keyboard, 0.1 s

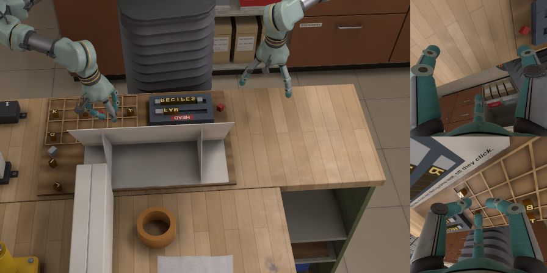R -254 1283 1093, 25 97 -3, -55 17 82, 30, tips 0 -23 146, 20 12 147, -20 11 146. L 224 1223 1195, 0 100 0, -98 0 -19, 142, tips 0 82 147, 71 -41 147, -71 -41 147. Base. Camera 2214, 2 78 62, 100 -2 0

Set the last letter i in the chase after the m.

R> a20 s11 k2 q8
